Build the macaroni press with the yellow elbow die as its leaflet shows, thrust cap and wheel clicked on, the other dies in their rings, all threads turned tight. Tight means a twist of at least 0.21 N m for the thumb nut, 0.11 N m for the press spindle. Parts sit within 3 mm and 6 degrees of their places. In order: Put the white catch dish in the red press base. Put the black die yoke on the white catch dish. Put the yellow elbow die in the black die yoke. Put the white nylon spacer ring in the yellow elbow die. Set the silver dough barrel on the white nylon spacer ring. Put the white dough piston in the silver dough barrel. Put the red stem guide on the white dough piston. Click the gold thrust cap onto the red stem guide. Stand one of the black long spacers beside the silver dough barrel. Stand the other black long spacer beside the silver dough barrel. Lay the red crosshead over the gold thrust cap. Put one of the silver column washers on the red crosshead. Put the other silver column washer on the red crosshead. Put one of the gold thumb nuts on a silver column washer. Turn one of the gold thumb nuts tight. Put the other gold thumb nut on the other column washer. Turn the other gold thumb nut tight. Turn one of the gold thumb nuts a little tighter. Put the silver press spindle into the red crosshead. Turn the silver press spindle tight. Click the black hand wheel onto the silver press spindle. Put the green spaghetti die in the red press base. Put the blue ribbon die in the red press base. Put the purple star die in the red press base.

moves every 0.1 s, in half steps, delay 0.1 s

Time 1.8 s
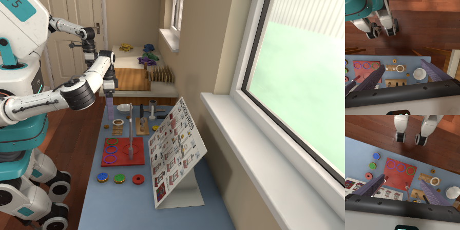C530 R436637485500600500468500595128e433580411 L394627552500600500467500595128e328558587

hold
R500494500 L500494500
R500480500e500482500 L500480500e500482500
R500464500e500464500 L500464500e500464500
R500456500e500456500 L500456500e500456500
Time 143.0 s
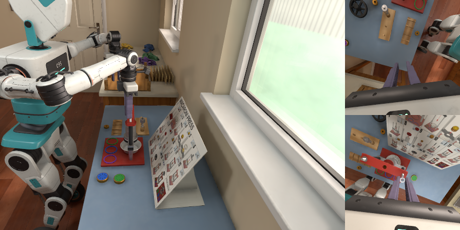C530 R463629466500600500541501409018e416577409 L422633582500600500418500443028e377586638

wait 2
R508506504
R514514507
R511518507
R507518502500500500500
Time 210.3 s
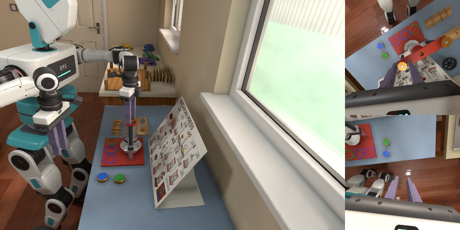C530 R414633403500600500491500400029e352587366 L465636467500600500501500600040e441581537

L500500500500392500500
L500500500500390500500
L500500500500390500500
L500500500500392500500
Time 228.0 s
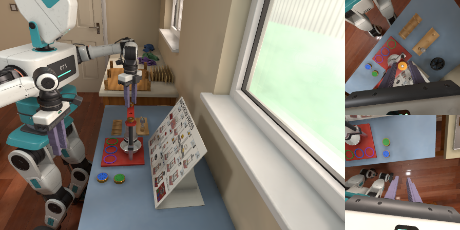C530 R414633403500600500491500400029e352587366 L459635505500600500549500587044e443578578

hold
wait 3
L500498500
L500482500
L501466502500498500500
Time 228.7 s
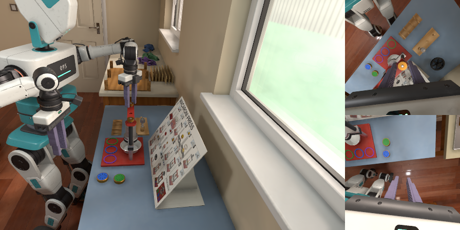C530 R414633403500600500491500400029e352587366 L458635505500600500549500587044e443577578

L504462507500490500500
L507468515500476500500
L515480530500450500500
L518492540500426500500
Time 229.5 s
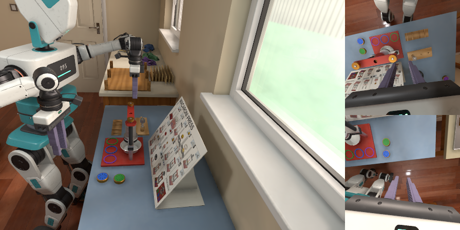C530 R414633403500600500491500400029e352587366 L464627517500600500473500596044e439573588

L515564537500414500500e493522532
L515580537500412500500e493528532
L517586538500410500500
L517590538500412500500
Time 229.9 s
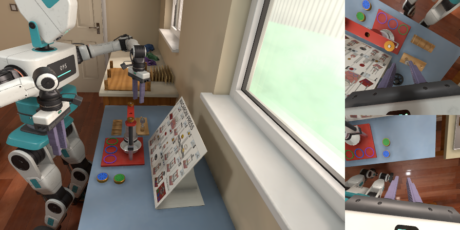C530 R414633403500600500491500400029e352587366 L467642525500600500419500558047e437579595

L518592540500418500500
L518588540500426500500
L513568531499446498500
L508546519499468498500
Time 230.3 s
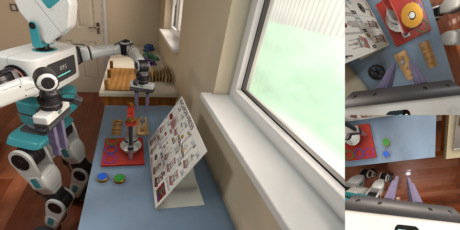C530 R414633403500600500491500400029e352587366 L471661533499600500400499503047e436587600

L505522509500486500500
hold
hold
hold
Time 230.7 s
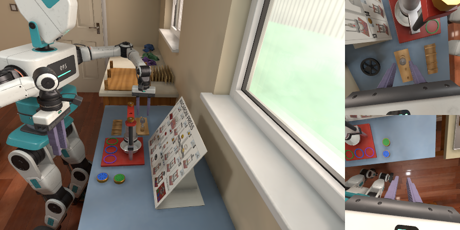C530 R414633403500600500491500400029e352587366 L472666535500600500400500493047e436588600

L498514501500514500500
L498532501500526500500
L498546501500524500500
L500552500499516498500
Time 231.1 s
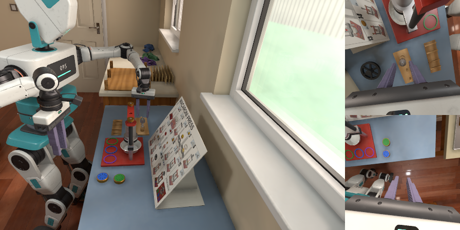C530 R414633403500600500491500400029e352587366 L471672536499600500400499507047e436591600

L500544500499508498500
L498530501500504500460
L500514500500500500460
L500504500500500500460
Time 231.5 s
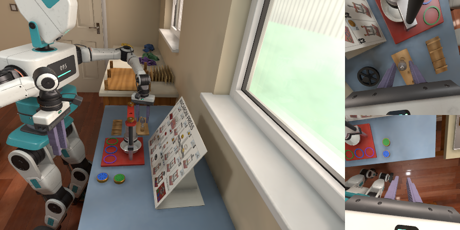C530 R414633403500600500491500400029e352587366 L471679536500600500401500511047e436594600

hold
hold
L500500500500500500471
hold
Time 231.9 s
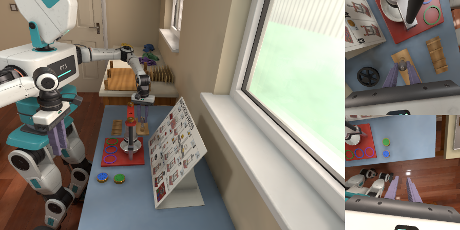C530 R414633403500600500491500400029e352587366 L471679536500600500401500511029e436594600

hold
L500482500e501486502
L500462500e498474501
L500436500
L502414496500496500500
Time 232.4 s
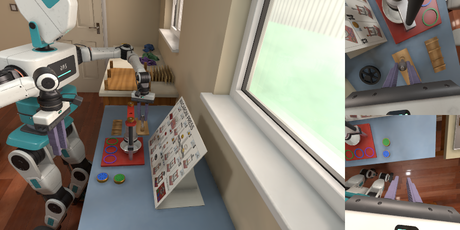C530 R414634403500600500491500400029e352588366 L471671536500600500401500511029e436590601

L506402479500480500500
L507402462501462502500
L509406445500442500500
L510410437500424500500
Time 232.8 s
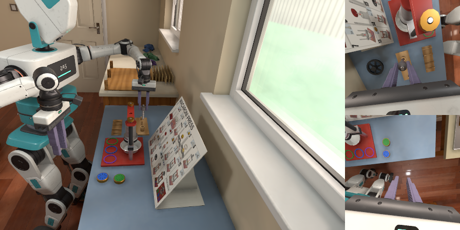C530 R414633403500600500491500400029e352588366 L473650528500600500401500483029e438581595

L505416438500416500500
L503422442500414500500e509450445
L499426446502412499500
L495428447502412499500
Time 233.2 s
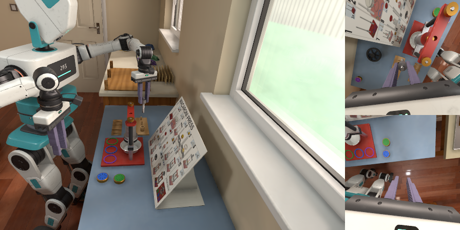C530 R414633403500600500491500400029e352587366 L474632515500600500432500426029e440571582

L490430451499412498500
L488432452499412498500
L487436453500412500500
L483444452500414500500
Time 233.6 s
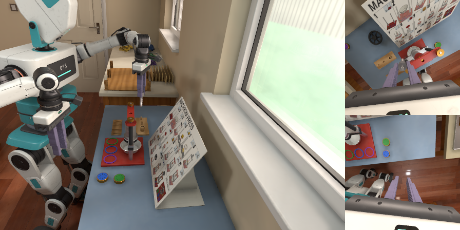C530 R414633403500600500491500400029e352587366 L471618504500600500493500400029e439562571

L477466451500414500500
L473490449500412500500e488472461
L467508449500412500500
L462516449500416500500
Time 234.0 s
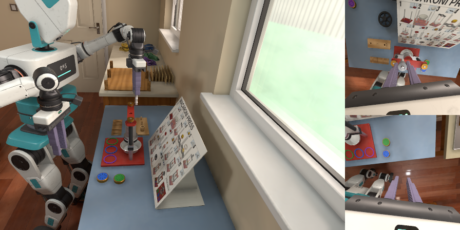C530 R414633403500600500491500400029e352587366 L465614493500600500556500417029e437556562

L464518457500436500500
L473512468500458500500
L486506483500478500500
hold
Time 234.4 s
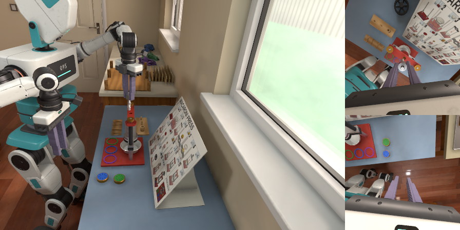C530 R414633403500600500491500400029e352587366 L459617486500600501581500441029e436554557

hold
L509506498
L516512497497500500500
L513516500
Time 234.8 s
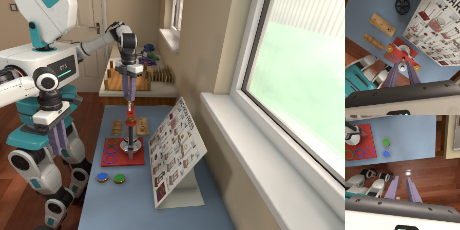C530 R414633403500600500491500400029e352587366 L461619486500600500581500442029e436555557

L506512500
L502508499
L500502500
hold
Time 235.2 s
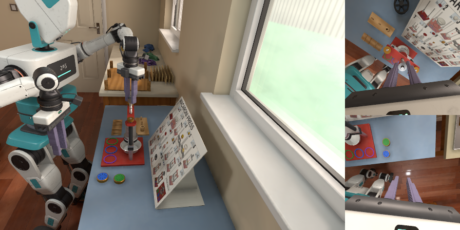C530 R414633403500600500491500400029e352587366 L462621486500600499581499442029e437556557

hold
hold
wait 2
L500500500500548500506
L500500500500596500500
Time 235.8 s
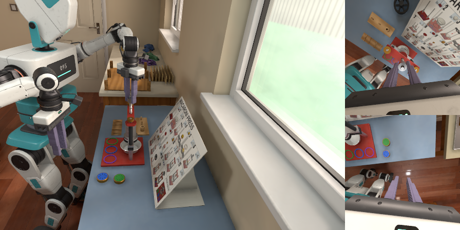C530 R414633403500600500491500400029e352587366 L462621486500600499572500431029e437557557

L500500500500612500500
L500500500500612500500
L500500500500612500500
L500500500500612500500
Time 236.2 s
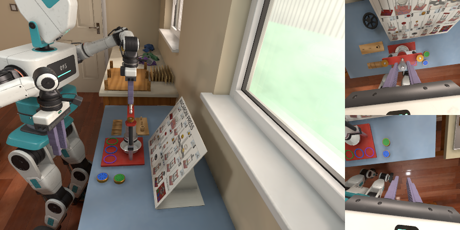C530 R414633403500600500491500400029e352587366 L462621486499600500495500400030e440562557

L500500500499612498500
L500500500499614498500
L500500500500614500500e504512499
L500500500500612500500
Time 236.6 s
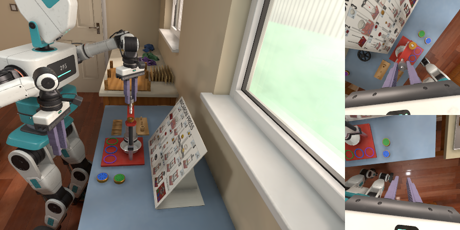C530 R414633403500600500491500400029e352587366 L462621486500600500421500439030e441565557

L500500500500612500500
L500500500500612500500
L499500498500612500500
L499500498500614500500
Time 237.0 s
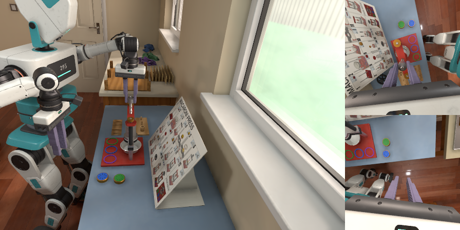C530 R414633403500600500491500400029e352587366 L462621486500600500402500519030e442569556

L499500498500614500500
L499500498500612500500
L499500498500612500500
L499500498500614500500
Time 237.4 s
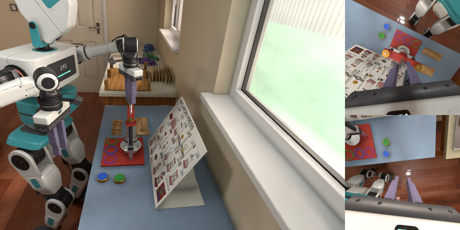C530 R414633403500600500491500400029e352587366 L462621486500600500450500587030e443572556

L499500498500614500500e497490503
L499500498500612500500e495484504
L499500498500612500500
L499500498500614500500
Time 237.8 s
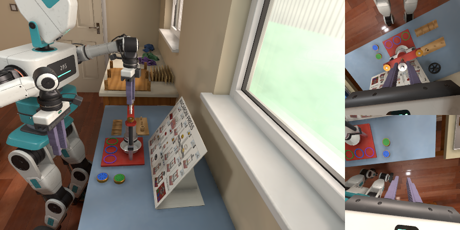C530 R414633403500600500491500400029e352587366 L462622486500600500534500594030e443571556

L497500500500614500500
L497502500500606500510
L498502501500566500509
hold
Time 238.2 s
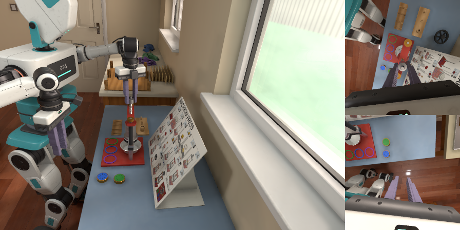C530 R414633403500600500491500400029e352587366 L462622486500600500587500549030e444573556

L498500501500502500500
hold
hold
hold
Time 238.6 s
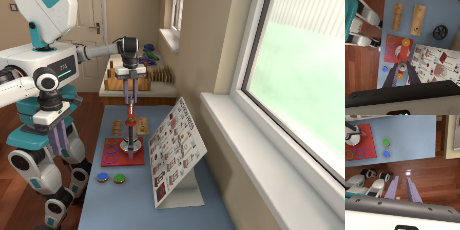C530 R414633403500600500491500400029e352587366 L462622486500600500588500548039e444573556

L500500500
L502500499500492500500
L500502500500450500500
L500500500500406500500e496484501
